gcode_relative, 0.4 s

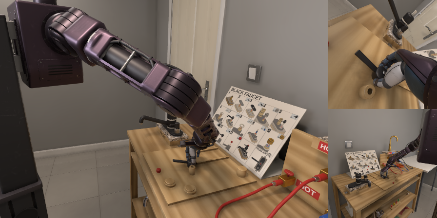R 425 -292 30, 0 -1 -100, 54 84 0, 31, tips 13 17 105, 18 60 106, 3 60 106, -10 59 102, -23 61 92. Base. Camera -127 -720 474, 64 70 -31, 74 -67 3

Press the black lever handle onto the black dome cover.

G91 G1 X0.0 Y0.0 Z0.0 A0.0 B0.0 C0.0 S13.6
M100 (thumb) 2.0 22.4 -9.3
M100 (index) -0.9 -8.8 -3.7
M100 (middle) 0.8 -1.7 -2.4
M100 (ring) 0.0 1.7 0.2
